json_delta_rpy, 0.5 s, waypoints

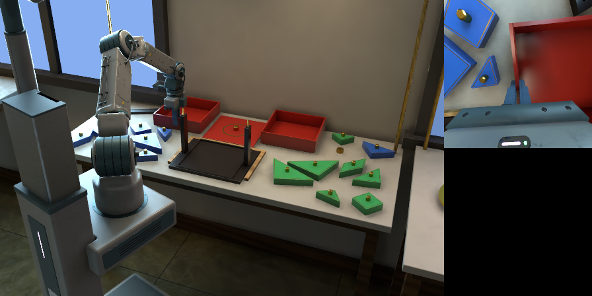R 586 279 40, 0 0 -100, 95 31 0, 6. Base. Camera -656 -989 939, 67 55 -50, 64 -77 0

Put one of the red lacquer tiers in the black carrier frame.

{"arm": {"position": {"x": 5.6, "y": -40.4, "z": 66.9}, "rotation": {"roll": -0.1, "pitch": 0.2, "yaw": 0.1}, "grip": 0.00}}
